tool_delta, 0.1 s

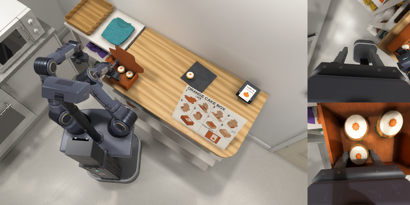R -291 1645 885, 14 97 20, 83 0 -56, 65. L -508 1534 922, 0 100 0, 100 0 -7, 66. Base. Camera 1671, 0 93 38, 100 0 0

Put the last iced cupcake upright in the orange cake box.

R507500473 B500500500
